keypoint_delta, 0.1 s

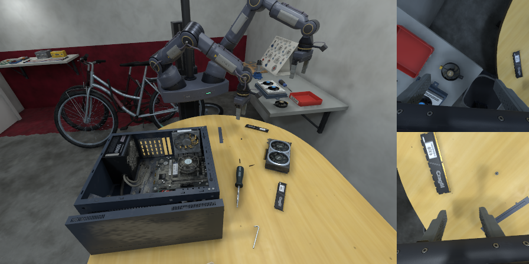R 213 539 908, -1 100 0, -60 0 -80, 56. L 536 362 1032, 0 100 0, -79 0 -61, 110. Base. Camera 633, -3 58 81, 100 5 0

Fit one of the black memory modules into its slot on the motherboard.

R546521506497500501507500495 L505500502502500500501499501
